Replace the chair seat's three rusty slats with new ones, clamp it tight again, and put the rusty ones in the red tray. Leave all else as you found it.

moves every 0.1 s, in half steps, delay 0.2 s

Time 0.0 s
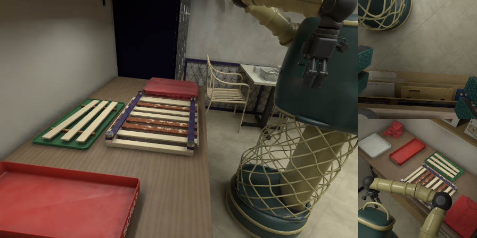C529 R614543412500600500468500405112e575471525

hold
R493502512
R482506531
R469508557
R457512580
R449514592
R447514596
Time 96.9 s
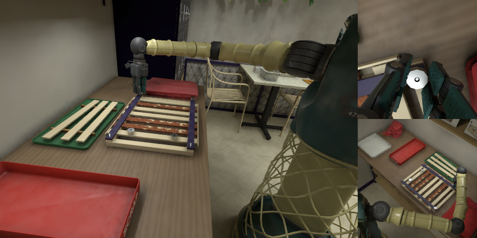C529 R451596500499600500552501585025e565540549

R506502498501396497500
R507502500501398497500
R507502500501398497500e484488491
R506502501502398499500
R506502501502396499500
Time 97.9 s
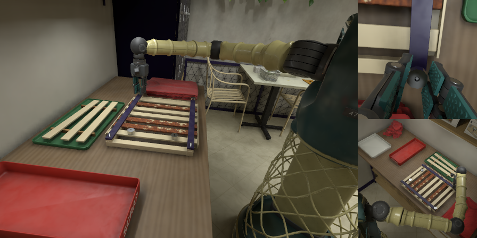C529 R452596500499600499401499511025e565539549

R502502503502398499500e482486491
R501502504502398499500
R501502504502398499500
R499502503502396499500
R499502503502396499500
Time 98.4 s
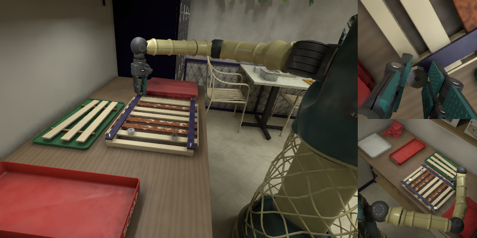C529 R452596500500600499432499426025e564538549

R499502503502398499514
R499502503500422500511
R500502500500462500500
hold
hold
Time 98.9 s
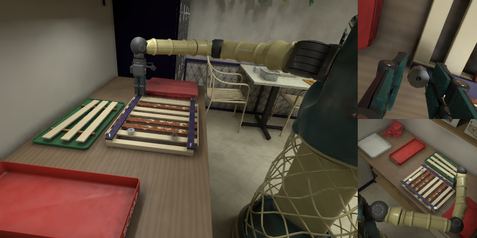C529 R452596501500600499499499400037e564538549

hold
hold
hold
hold
hold
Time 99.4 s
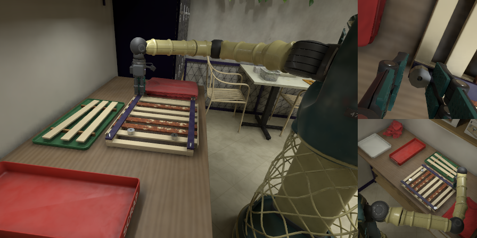C529 R451596501500600500500500400037e564538549

hold
R506498494
R506498491
R506498491
hold
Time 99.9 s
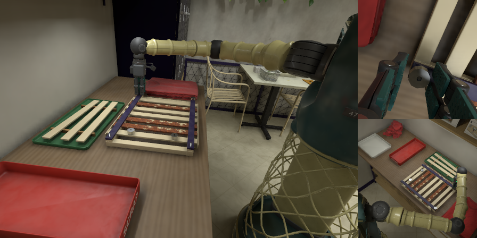C529 R452596501500600500500500400037e565538549

hold
R502500496500542500500
R502502496500584500500
R502502496500598500500e484490491
R502502496500600500500
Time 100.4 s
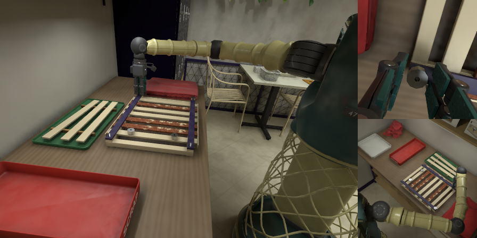C529 R452596500499600500469500405036e565538550

R501500494500602500500
R501500494500602500500
R501502497500600500500
R501502497500602500500
R502502496500602500500
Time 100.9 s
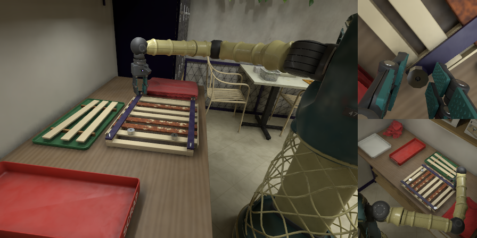C529 R452596500500600500408500460036e565538549

R502502496498602501500
R502502496498600501500
R502500496500600500500e484492491
R502500496500600500500
R502502496500602500500
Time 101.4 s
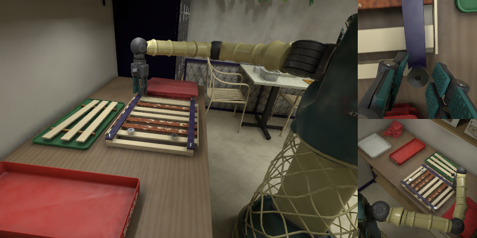C529 R452596500499600500414499551036e565539549

R502500496500602500500
R502500496500602500500
R501500494500600500500
R502502496500600500500e484490491
R504500495498600501500
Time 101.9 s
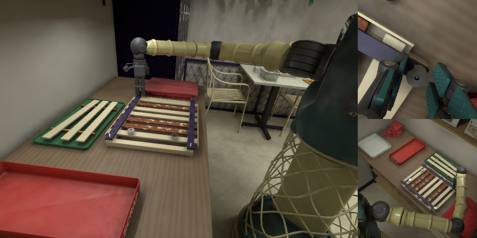C529 R452596500500600500502500600036e564540549

R504500495498602501500
R502500496500602500500
R502502496500602500500
R501502494500602500500
R502500496500600500500
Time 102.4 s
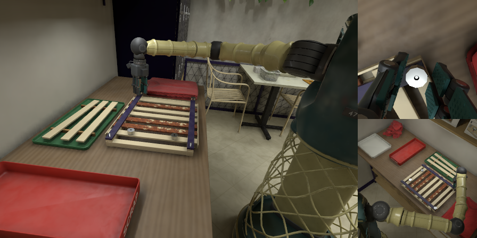C529 R452596500499600500577500564037e565540549

R502500496500602500500
R502502496500600500484
R502502496500574500500
R502500496e484492491
R502500496499480498500e484490491
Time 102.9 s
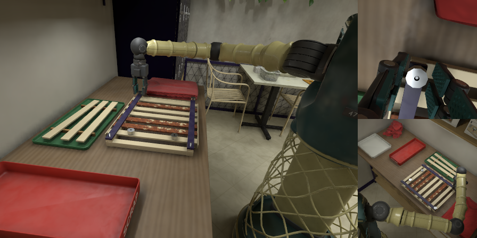C529 R452596500499600500596501473025e565541549

R502500496499432498500
R502500496500406500500
R502500496500398500500
R502500496500398500500
R502500496502398499500e484490491
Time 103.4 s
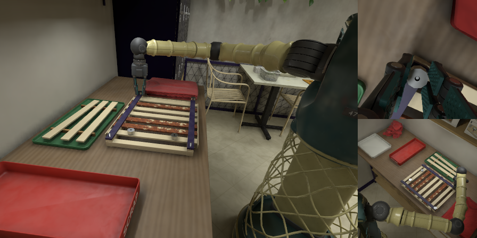C529 R452596500499600500598501521025e565541549

R502500496502398499500
R502500496499398498500
R502500496499396498500
R502500496502398499500
R502500496502398499500e484490491
